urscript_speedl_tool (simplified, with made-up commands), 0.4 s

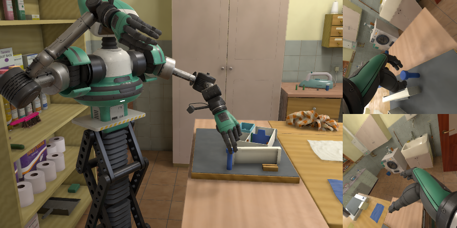R -43 44 901, 92 40 -2, -5 8 -100, 96, tips 15 -12 123, 21 106 124, 4 106 125, -13 107 122, -28 104 102. L 220 473 1124, 33 94 5, -14 0 99, 42, tips 15 -19 124, 24 -77 125, 6 -76 125, -10 -40 65, -21 -40 59. Base. Camera 596, 0 29 96, 100 1 0

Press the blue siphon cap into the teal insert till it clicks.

right: speedl(in_tool([0.000, 0.000, 0.000, 0.00, 0.00, 0.00]), a=5)
right: rq_move(0)
right: set_thumb([0.000, 0.000, 0.000])
right: set_index([0.000, 0.000, 0.000])
right: set_middle([0.000, 0.000, 0.000])
right: set_ring([0.000, 0.000, 0.000])
right: set_little([0.000, 0.000, 0.000])
left: speedl(in_tool([0.008, 0.001, 0.018, 0.00, 0.00, 0.00]), a=5)
left: rq_move(173)
left: set_thumb([0.000, -0.006, 0.001])
left: set_index([0.000, 0.012, 0.001])
left: set_middle([0.000, 0.015, 0.001])
left: set_ring([0.000, 0.000, 0.005])
left: set_little([0.000, 0.002, 0.001])
set_base([0.000, 0.000, 0.000])
